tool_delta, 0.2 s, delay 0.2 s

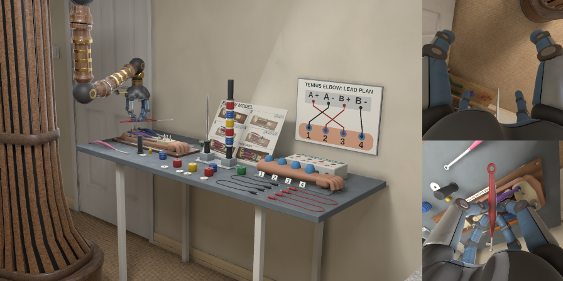R -386 553 2794, 0 100 -1, 43 1 90, 27, tips 0 -24 178, 22 1 178, 1 23 178, -22 -1 178. L -1136 507 3069, 10 99 6, 47 1 -88, 195, tips 0 110 179, 110 0 179, 0 -110 179, -110 0 179. Base. Camera 706, 0 23 97, 100 -1 0

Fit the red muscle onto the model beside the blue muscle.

R480537515500500583485t500508496i489494494m496491495r510505495 L500500500500500500500
